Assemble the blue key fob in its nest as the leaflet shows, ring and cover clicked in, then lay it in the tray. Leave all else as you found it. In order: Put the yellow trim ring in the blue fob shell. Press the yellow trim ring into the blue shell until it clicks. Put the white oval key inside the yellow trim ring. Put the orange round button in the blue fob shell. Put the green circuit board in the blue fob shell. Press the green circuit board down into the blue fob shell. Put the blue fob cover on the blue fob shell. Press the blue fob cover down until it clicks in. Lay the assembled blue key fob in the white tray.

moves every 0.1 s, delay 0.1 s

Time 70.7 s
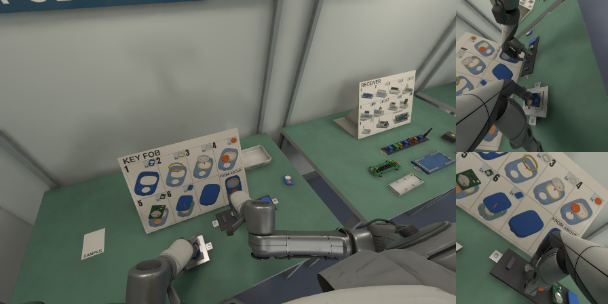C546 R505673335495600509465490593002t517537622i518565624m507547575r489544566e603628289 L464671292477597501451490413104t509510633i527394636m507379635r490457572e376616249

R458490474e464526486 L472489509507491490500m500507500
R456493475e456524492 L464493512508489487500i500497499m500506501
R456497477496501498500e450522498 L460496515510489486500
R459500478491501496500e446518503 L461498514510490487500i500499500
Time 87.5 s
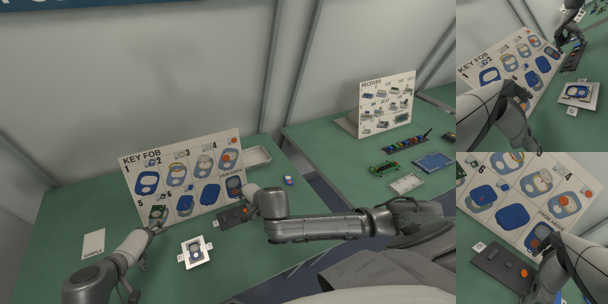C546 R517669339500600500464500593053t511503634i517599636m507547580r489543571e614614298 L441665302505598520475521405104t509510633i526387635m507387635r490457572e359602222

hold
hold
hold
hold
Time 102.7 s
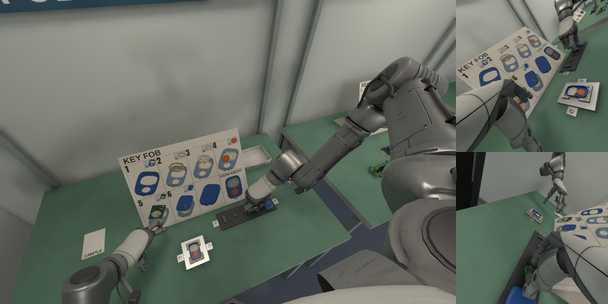C546 R528677342500600500407500464009t517533622i518568624m507547580r489544571e594552344 L441666302505598520475521405104t509510633i526387635m507387635r490457572e359603222

hold
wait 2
Rt500504500i500497500
Rt501505500i501495500
Rt501505500
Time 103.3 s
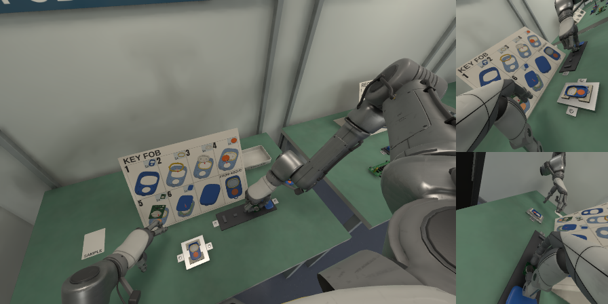C546 R528677342500600500407500464006t517534622i518567624m507547580r489544571e594552344 L441666302505598520475521405104t509510633i526387635m507387635r490457572e359603222

Rt501505500i501495500
Rt500502499i500498499
Rt500505498i500496498m500500498r500500498
Rt501507497i501494497m500500496r500500497
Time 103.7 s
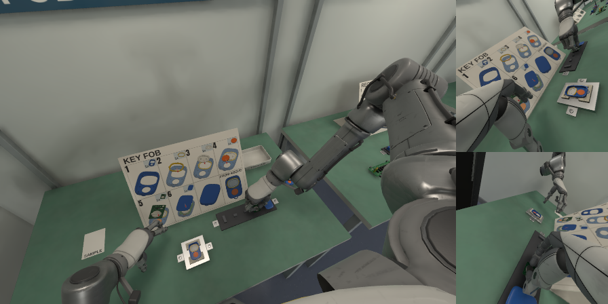C546 R528677342500600500407500464003t517536623i519565624m507547580r489544571e594552344 L441666302505598520475521405104t509510633i526387635m507387635r490457572e359603222

Rr500500497
R500497499m500500497r500500497
R500494499m500500497r500500497
R495490494504499502500t501507498m500500497r500500497
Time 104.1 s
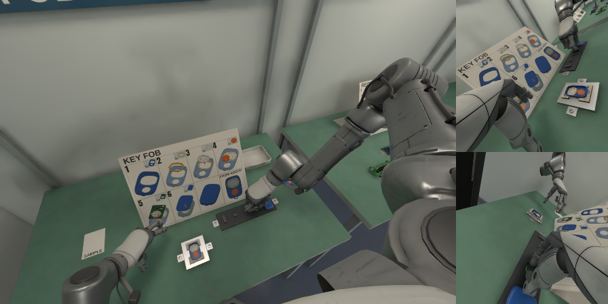C546 R528676342500600500407500464003t517537623i519565624m507547576r489544567e594552344 L441666302505598520475521405104t509510633i526387635m507387635r490457572e359603222

R486487485510499506500t501507498m500500497r500500497
R476486476514500508500t501507498m500500497r500501497
R467487469515501508500
R459490466514501507500m500500497r500501497
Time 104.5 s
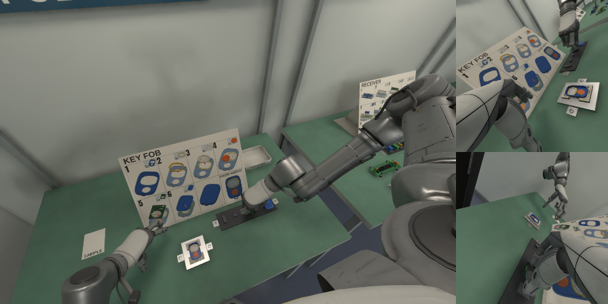C546 R521672336493599513407499463003t517537623i519565624m507547572r489544563e606558337 L441666302505598520475521405104t509510633i526387635m507387635r490457572e359603222

R455493465511501506500
R453495465508500505500
R453497465504500504500m500501498r500502499e478545500
R453498465500500501500
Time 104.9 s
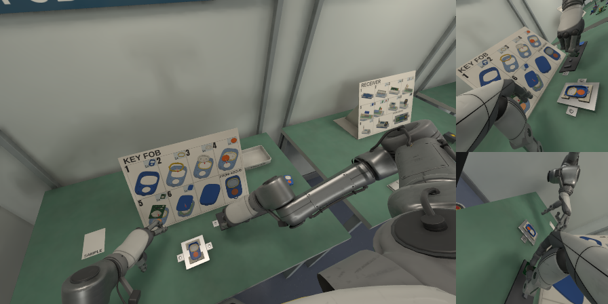C546 R502669323487596527407497463003t517537623i519565624m507547569r489545561e610580329 L441666303505598520475521405104t509510633i526387635m507387635r490457572e358603223

R454500466496501499500
R454501466492501496500
R454504467489500495500
R459506472486500493500
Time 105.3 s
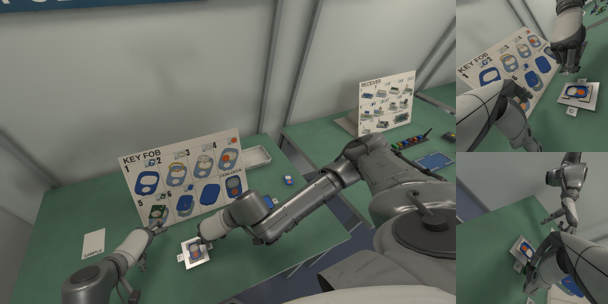C546 R481670308491598517407498464004t517537623i519565624m507548568r489547560e587596336 L441665302505598520475521405104t509510633i526387635m507387635r490457572e359603223

R469509479484500492500
R482508488487500493500
R493504495
hold
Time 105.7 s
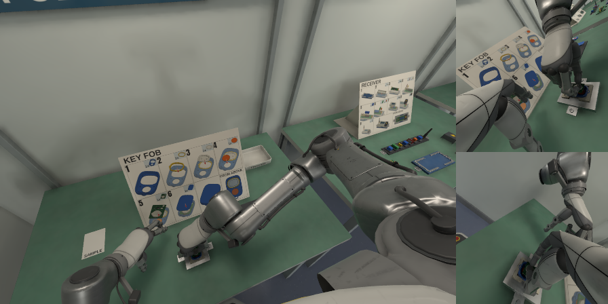C546 R473673301500600501406500465004t517537623i519565624m507548568r489547560e574595341 L441665302505598520475521405104t509510633i526387635m507387635r490457572e359603223

hold
hold
hold
hold
R501499500
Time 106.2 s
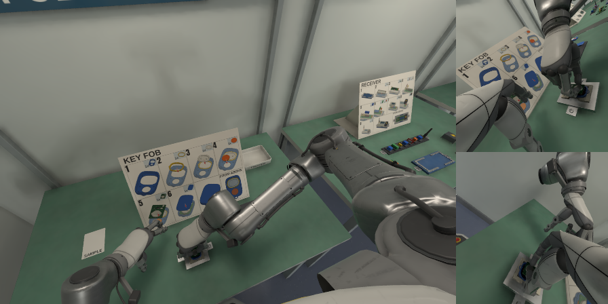C546 R472673301500600501406500465004t517537623i519565624m507548568r489547560e573595341 L441665302505598520475521405104t509510633i526387635m507387635r490457572e359603223

hold
R501499500
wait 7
R501499500498500500500
R501499500495500499500
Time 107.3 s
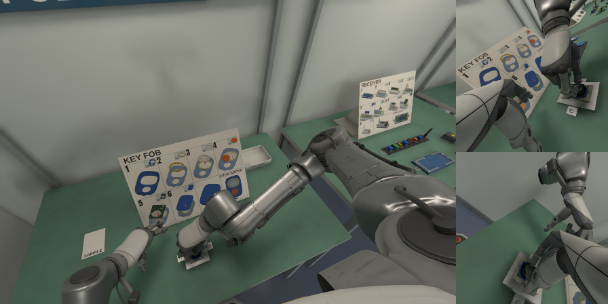C546 R473673302500600501406500465004t517537623i519565624m507548568r489547560e573595341 L441665302505598520475521405104t509510633i526387635m507387635r490457572e359603223

R501500500494499498500
R501501500494499498500
R500503500496499499500
R500504500
